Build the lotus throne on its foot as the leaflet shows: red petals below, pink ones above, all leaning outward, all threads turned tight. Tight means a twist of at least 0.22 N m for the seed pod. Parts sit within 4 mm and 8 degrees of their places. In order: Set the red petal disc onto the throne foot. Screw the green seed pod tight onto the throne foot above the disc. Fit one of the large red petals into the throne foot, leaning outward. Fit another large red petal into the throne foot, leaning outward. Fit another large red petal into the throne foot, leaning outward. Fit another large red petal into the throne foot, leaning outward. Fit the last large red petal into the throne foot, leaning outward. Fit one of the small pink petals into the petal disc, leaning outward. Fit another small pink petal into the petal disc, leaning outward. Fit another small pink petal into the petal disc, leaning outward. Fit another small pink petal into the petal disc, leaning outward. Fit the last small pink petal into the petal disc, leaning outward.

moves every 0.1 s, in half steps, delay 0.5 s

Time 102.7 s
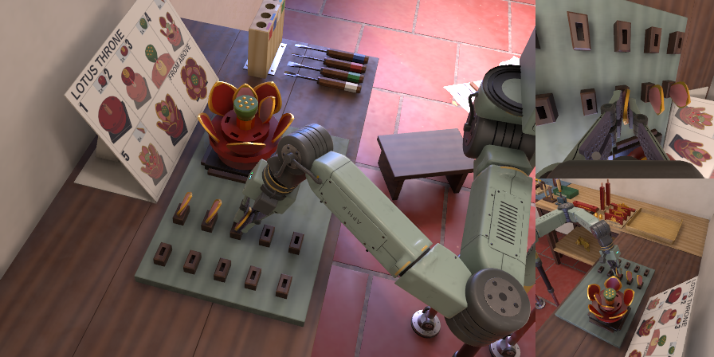C549 R499721416462592510411460524007e589685352

R504470497
R505430498e493470501
R504404500499496502500
R494400511500480500500
R483412520501460498500
R466442534499432497500
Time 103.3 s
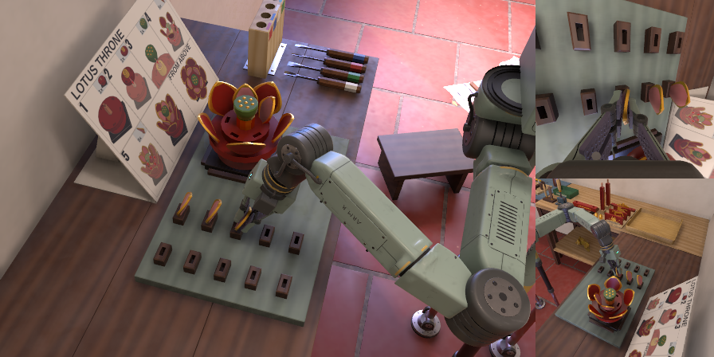C549 R499719416462592510411460524007e589684352

R455470546498410499500
R453486554498400499500
R454486557500392500500e387434599
R460486558500392500500
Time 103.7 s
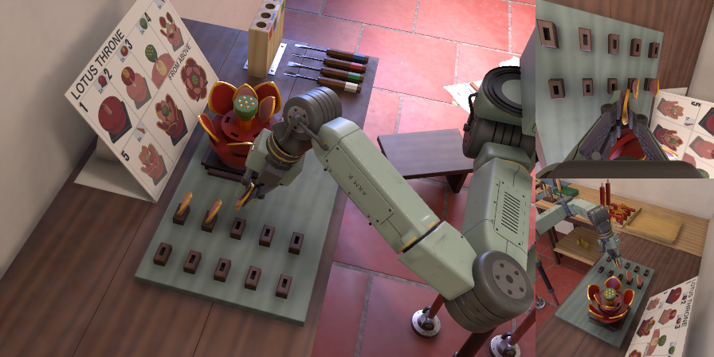C549 R498699418461592505409461510007e583671354

R467488562502394501500
R475488564501394503500
R482488568499392502500e438466617
R489488571502392501500e450472612
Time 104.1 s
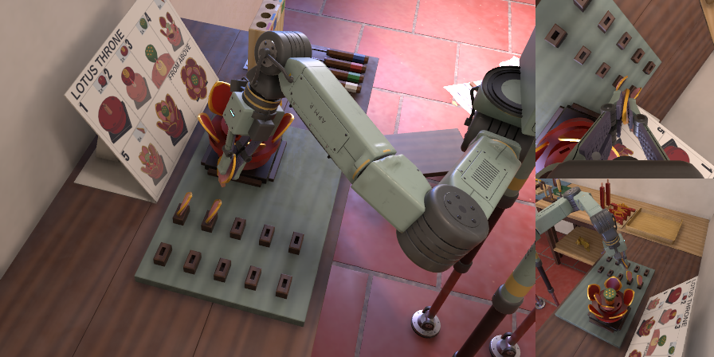C549 R488693429470593477425462446007e560653372

R493486573501394503500e460484601
R501488575501392503500e471484593
R506490578501392503500e484480582
R510488575501396503500e491486563
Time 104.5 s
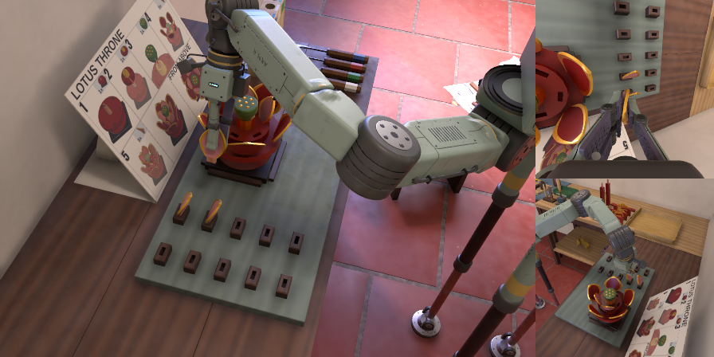C549 R483691443496593462487462408007e542645397

R511488574501402503500
R510498557501422503500
R508512540502444501500
R505534521502470501500
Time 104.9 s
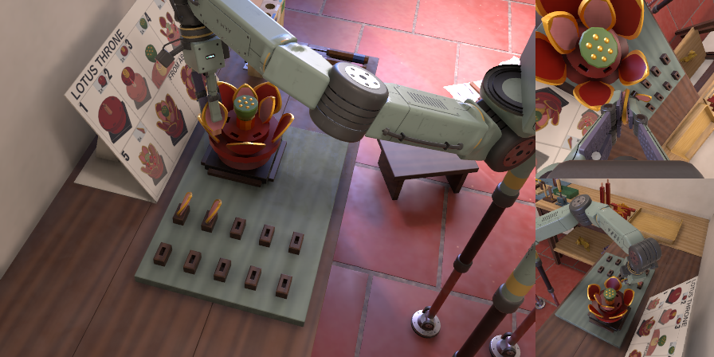C549 R483688459523593471557463427007e536641417

R503552506500490500500
R503546499500498500500
R503528499
R501512498
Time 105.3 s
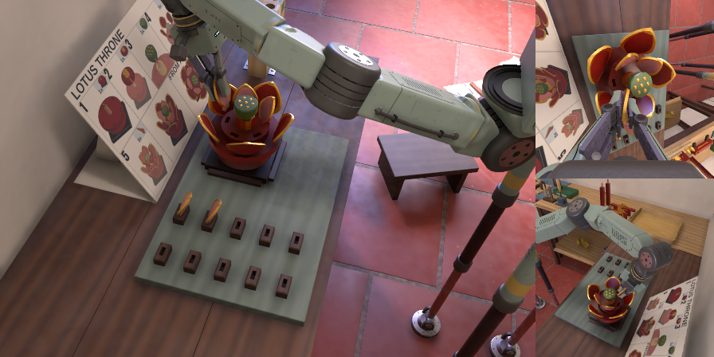C549 R485688472534593488589464471007e535641424

hold
hold
hold
R499502502502500501500
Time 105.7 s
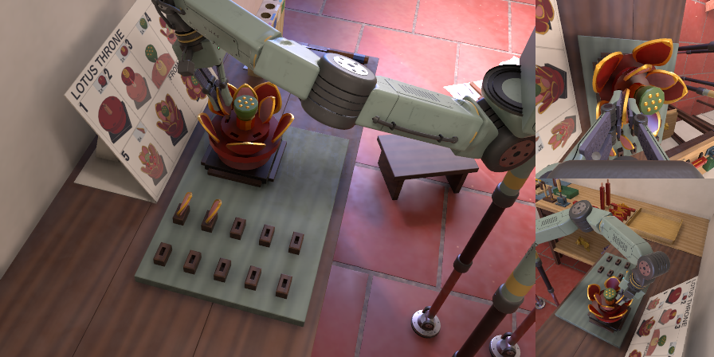C549 R485697473534593490590464475007e534644421

R499506502503500504500
R499510502
R500510500
R500514500
R500520500
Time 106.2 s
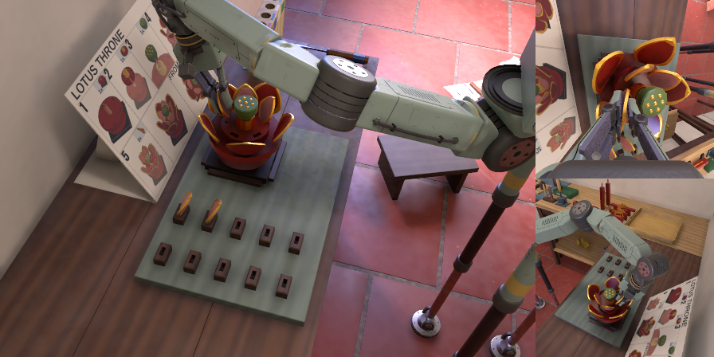C549 R485697473534594491590465475007e534645420

R500526500
R501522498
R501506498
hold
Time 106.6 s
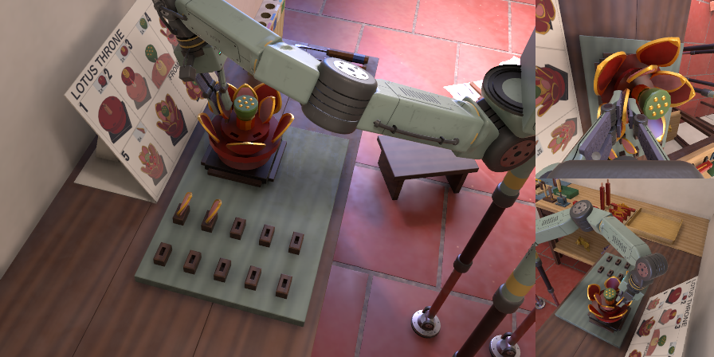C549 R485699473533594491591466475007e534645420

hold
R501502498498500499512
hold
R500502500
